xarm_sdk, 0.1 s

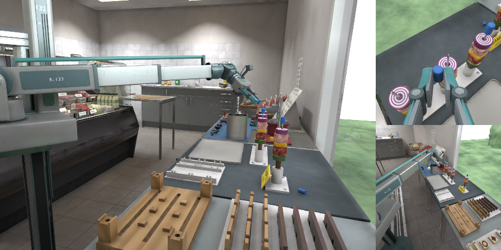R 505 866 1058, 82 -7 -56, -9 -100 0, 13. Base. Camera 1110 -117 1167, -71 67 -20, 68 73 3
arm.set_servo_cartesian([505.3, 866.4, 1057.7, 179.7, -55.8, -4.6])
arm.set_gripper_position(115)
base.move(0.0, 0.0, 0.0)

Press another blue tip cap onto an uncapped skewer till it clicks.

arm.set_servo_cartesian([496.6, 916.1, 1072.3, 179.8, -66.5, -0.9])
arm.set_gripper_position(2)
